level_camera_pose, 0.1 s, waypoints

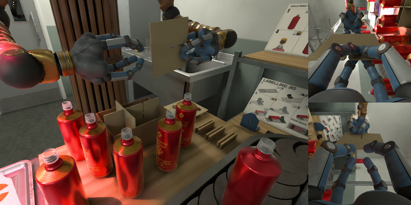R -57 111 501, 81 0 59, 41 -71 -57, 32, tips 0 -26 179, 26 0 179, 0 26 179, -26 0 179. L 107 126 610, -80 9 -59, -37 70 61, 5, tips 0 12 177, 11 0 176, -1 -12 176, -12 0 176. Base. Camera 519, 1 49 87, 100 -1 0
R486528375581500559541429443032t500500500i500500500m500500500r500500500 L527532402420509441463570561005t500500500i500500500m500500500r500500500 B500500500

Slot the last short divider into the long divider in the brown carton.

R486528375581500559542429443032r501500500 L523543402420508441462571560000t500490494i483496489m504515490r516504490 B500501500
